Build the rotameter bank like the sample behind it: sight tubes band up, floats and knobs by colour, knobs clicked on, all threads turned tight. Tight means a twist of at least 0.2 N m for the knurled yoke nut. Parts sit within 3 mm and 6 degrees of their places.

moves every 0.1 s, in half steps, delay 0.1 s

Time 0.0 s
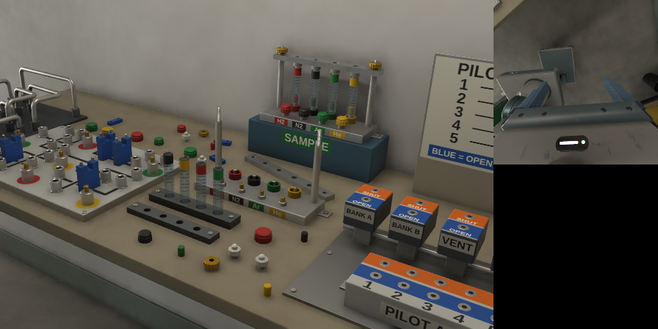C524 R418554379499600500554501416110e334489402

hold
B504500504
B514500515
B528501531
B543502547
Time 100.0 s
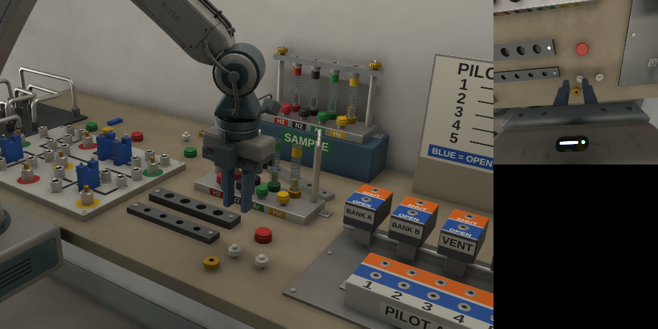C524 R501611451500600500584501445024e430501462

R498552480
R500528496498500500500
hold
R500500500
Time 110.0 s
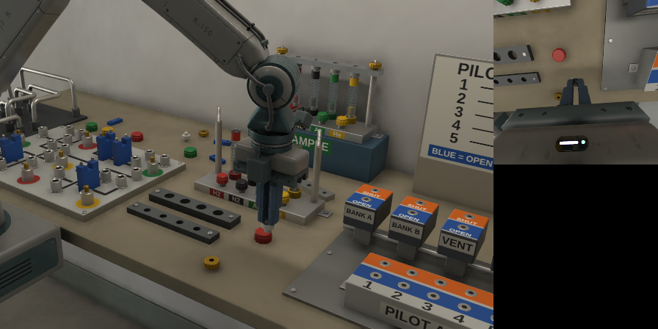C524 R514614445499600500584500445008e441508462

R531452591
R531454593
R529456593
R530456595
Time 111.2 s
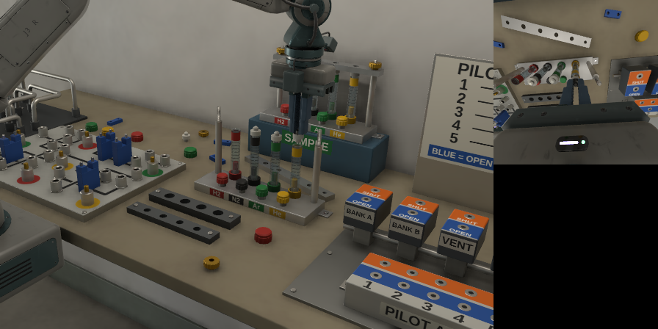C524 R529592494499600499583500445008e445516479

hold
R500508500
R498514502
R498518502
R500518502
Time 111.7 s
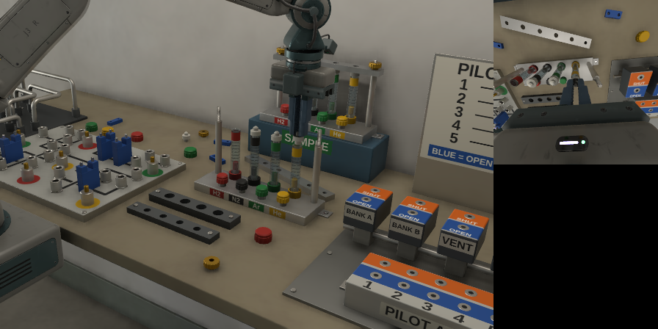C524 R529594494499600499583500445008e445517479

R500520500
R500528500
R500528500
R500530500
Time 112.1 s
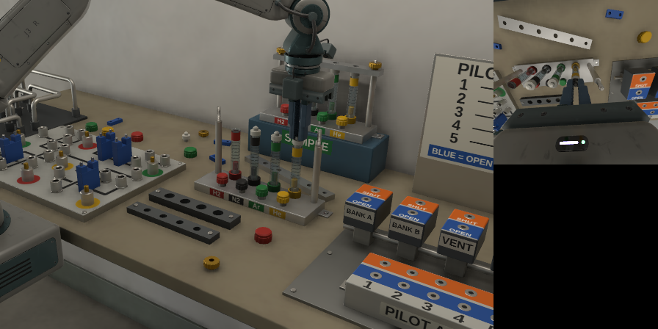C524 R529596494500600499583500445008e445517480

R500528500
hold
hold
R500514500500500502500
R500504500500500500511
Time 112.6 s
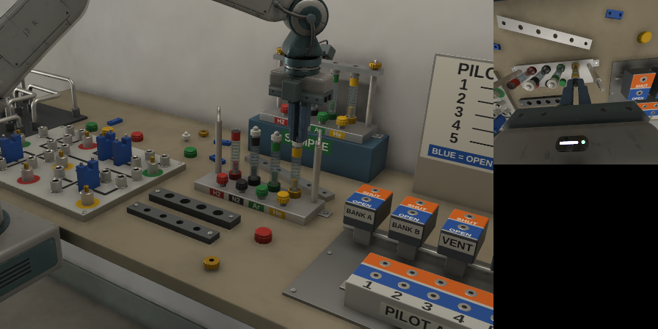C524 R529596494501600500583499445008e445517480

R500500500
R500498500
hold
R500496500
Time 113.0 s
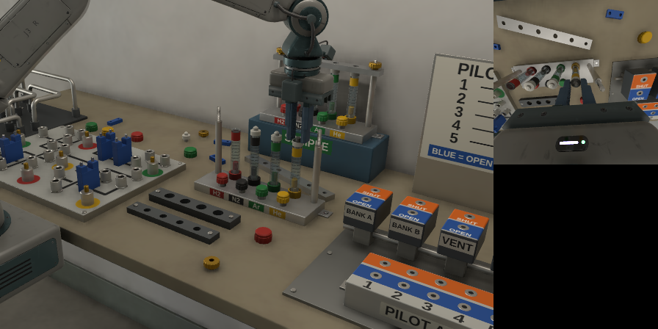C524 R529596494500600500583499445019e445517479

R498478502
R493458509
R476452533
R455462560
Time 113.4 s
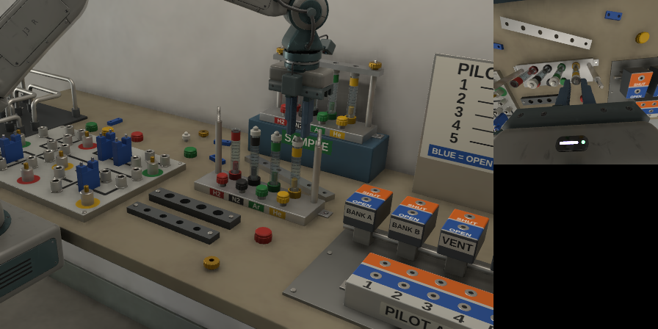C524 R529594494500600500583499445019e444516479

R441486582
R436506586500500500504e458482537
R436522586
R436526586
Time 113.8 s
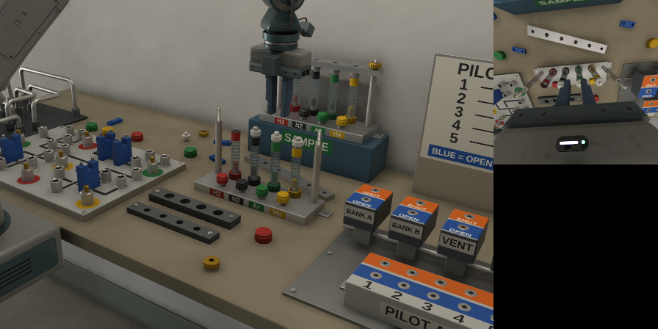C524 R520588506501600500583499445019e436511484

R436528586500500502500
R436528586
R436528588
R436526588
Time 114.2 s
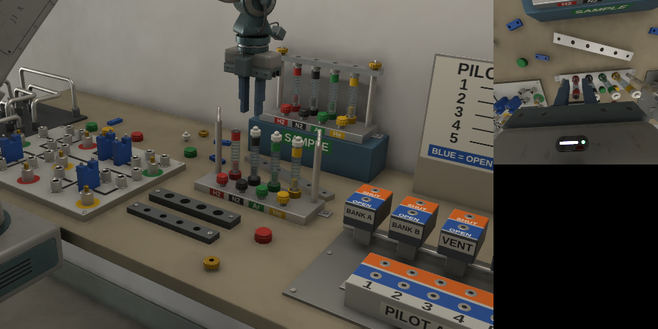C524 R507593524500600500583500445023e429510491

R436528586
R436528586
R436526586
R436526586
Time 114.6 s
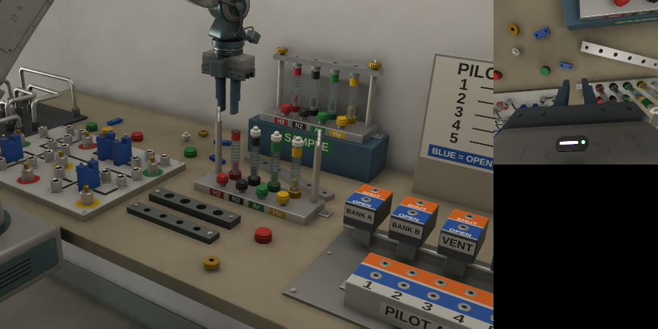C524 R494599541500600499584500445023e424511498

R436528586
R436528586
R438530584
R439538582500500502500
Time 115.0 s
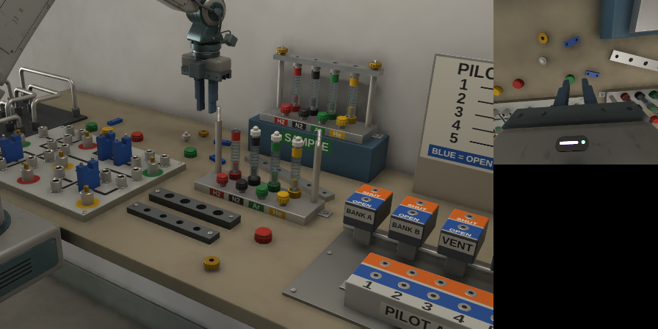C524 R481604558500600499584499445023e419514506

R446554573
R455564562
R472562538
R488550518
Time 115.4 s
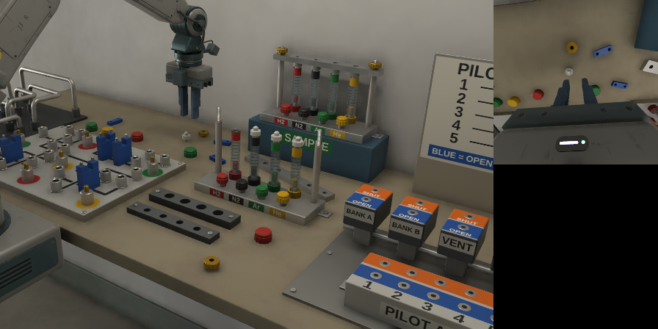C524 R469615575500600499584500445023e417520515

R498530502
hold
hold
hold
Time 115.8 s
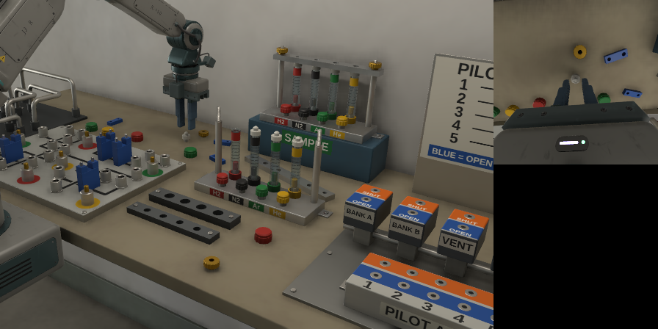C524 R467622578500600499584500445023e417524518

hold
R500508500
R500518500
R500524500
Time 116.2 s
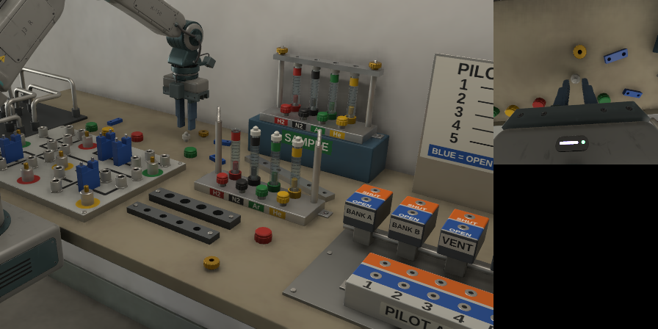C524 R467623577500600499584500445023e417524518

R500522500
hold
hold
R500500500
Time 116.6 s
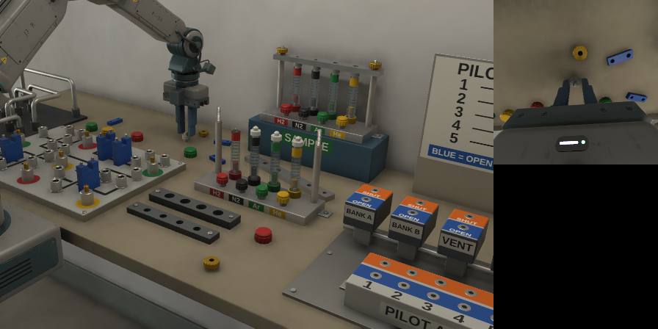C524 R467626578500600499584500445023e418525519

R500500500500500498476
hold
R498500500500500500500
hold
hold
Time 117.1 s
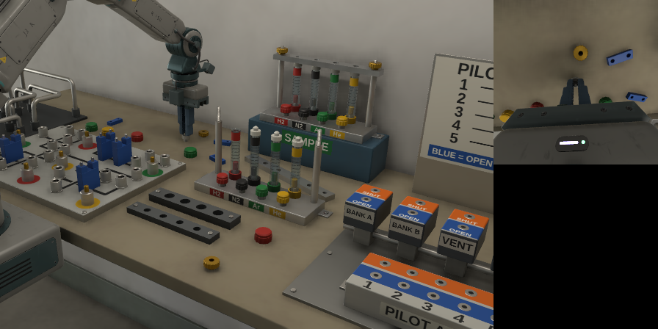C524 R467626578500600499584499445008e418525519

hold
R504478498
R509456491
R527434473e497472476
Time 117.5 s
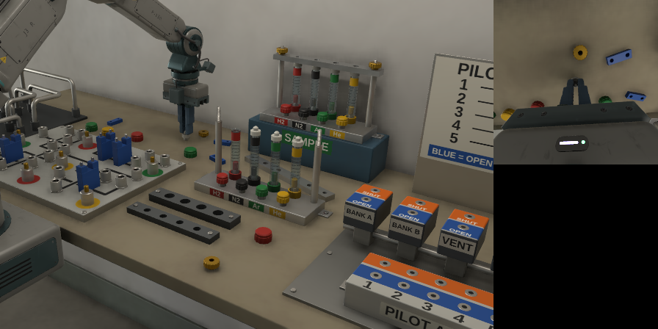C524 R467624577500600499584500445008e418525518

R543430455
R559436438
R568446429
R569456423
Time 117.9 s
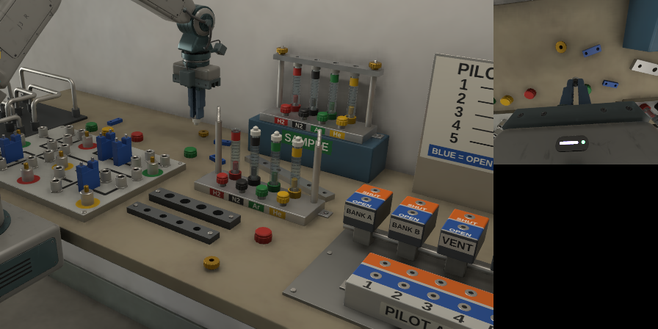C524 R476611568500600499584500445008e419519512

R567460419
R560462414
R554460411
R543460408
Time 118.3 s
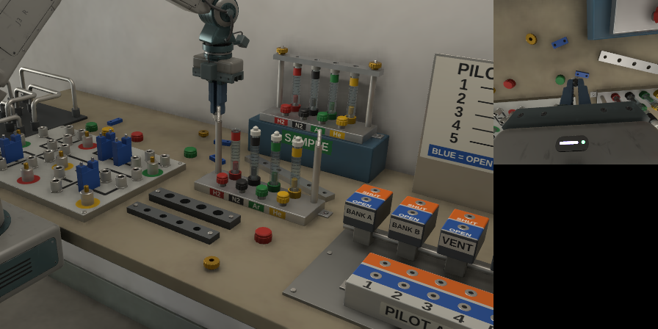C524 R488604554500600499583500445008e423514503

R535460403
R526462400
R522462397
R520466397
